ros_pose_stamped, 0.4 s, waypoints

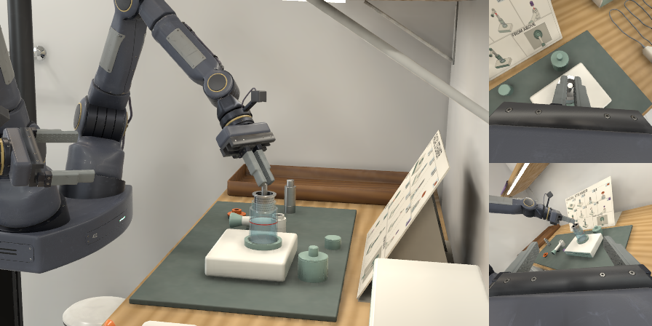R 279 -337 1079, 73 68 -7, 60 -69 -41, 110. L 547 -62 996, 53 -40 -75, -60 -80 0, 10. Base. Camera 896 -1514 1343, -25 94 -21, 96 26 1
right_pose: {position: {x: 0.2789, y: -0.3372, z: 1.0786}, orientation: {x: -0.722, y: -0.118, z: -0.568, w: 0.377}}
right_gripper: {position: 0.1100}
left_pose: {position: {x: 0.5472, y: -0.0617, z: 0.9964}, orientation: {x: 0.887, y: -0.293, z: 0.338, w: 0.113}}
left_gripper: {position: 0.0105}
base: {forward: 0.0000, left: 0.0000, turn_left: 0.000}

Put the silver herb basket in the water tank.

left_pose: {position: {x: 0.5464, y: -0.0619, z: 0.9826}, orientation: {x: 0.887, y: -0.293, z: 0.338, w: 0.113}}
left_gripper: {position: 0.0076}
base: {forward: 0.0000, left: 0.0002, turn_left: 0.000}
